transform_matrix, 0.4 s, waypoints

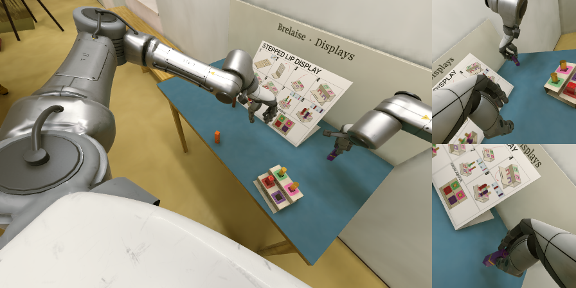R 654 -211 128, 1 -21 -98, 100 -3 1, 15, tips 16 36 134, 24 67 136, 6 67 136, -11 61 131. L 591 100 192, 0 0 -100, -58 82 0, 38, tips 14 -24 134, 25 -78 135, 6 -77 135, -12 -78 132. Base. Camera 122 35 647, 51 28 -81, 48 -88 0
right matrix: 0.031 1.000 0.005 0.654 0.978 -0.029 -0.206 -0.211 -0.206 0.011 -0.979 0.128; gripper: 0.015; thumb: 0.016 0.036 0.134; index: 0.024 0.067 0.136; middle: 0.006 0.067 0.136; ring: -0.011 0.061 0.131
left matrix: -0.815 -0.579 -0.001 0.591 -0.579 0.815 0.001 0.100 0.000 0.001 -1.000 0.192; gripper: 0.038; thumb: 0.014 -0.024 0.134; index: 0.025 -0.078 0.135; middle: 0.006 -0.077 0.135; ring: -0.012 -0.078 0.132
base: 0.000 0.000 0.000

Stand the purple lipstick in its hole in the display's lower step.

right matrix: -0.401 0.911 0.093 0.541 0.895 0.411 -0.174 -0.143 -0.196 0.014 -0.980 0.170; gripper: 0.000; thumb: 0.015 0.052 0.129; index: 0.023 0.057 0.132; middle: 0.006 0.062 0.134
left matrix: -0.815 -0.580 0.000 0.591 -0.580 0.815 0.000 0.100 0.000 0.000 -1.000 0.192; index: 0.025 -0.077 0.136; middle: 0.006 -0.078 0.135; ring: -0.012 -0.079 0.132
